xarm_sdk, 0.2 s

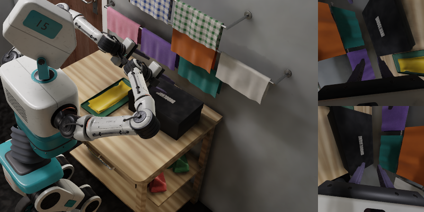R 526 -245 261, 71 -8 -70, 69 -8 72, 47. L 550 -43 260, 74 -8 -67, -66 9 -74, 48. Base. Camera -470 -1209 1480, 50 51 -70, 75 -65 7
right.set_servo_cartesian([526.0, -245.2, 260.5, 134.2, -0.1, 83.2])
right.set_gripper_position(312)
left.set_servo_cartesian([549.9, -43.4, 259.8, -131.9, 0.7, -96.9])
left.set_gripper_position(317)
base.move(0.0, 0.0, 0.0)

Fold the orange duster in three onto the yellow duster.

right.set_servo_cartesian([549.1, -269.3, 269.5, 127.7, 0.2, 88.4])
left.set_servo_cartesian([554.8, -64.4, 268.3, -126.3, 0.1, -91.6])
